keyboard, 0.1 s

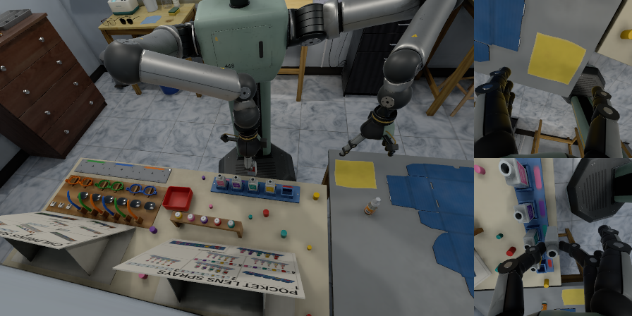R -28 682 491, 0 100 0, 21 0 98, 16, tips 0 -19 144, 23 78 145, 0 15 146, -23 78 145. L 366 667 500, 0 100 1, -100 0 -5, 126, tips 0 76 145, 23 -74 147, 0 -74 147, -23 -74 147. Base. Camera 1557, -9 79 60, 99 12 0

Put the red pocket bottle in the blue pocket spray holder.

R> d21 s7 x15
